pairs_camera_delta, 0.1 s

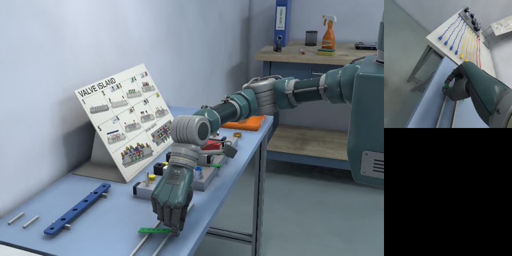R -31 224 913, -2 94 35, -36 32 -88, 0, tips 15 36 123, 16 57 125, 6 44 66, -10 42 59, -22 41 54. Base. Camera 556, -1 -94 -34

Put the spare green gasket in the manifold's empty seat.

position x=+0 y=-30 z=-11 rotation rx=+0.0 ry=+0.1 rz=-0.1 thumb thumb_x=+0 thumb_y=+2 thumb_z=-1 index index_x=+0 index_y=-3 index_z=-1 middle middle_x=+0 middle_y=+0 middle_z=+1 ring ring_x=+0 ring_y=-1 ring_z=+1 little little_x=+1 little_y=+0 little_z=+0 | base forward=+0 left=+0 turn_left=+0.0
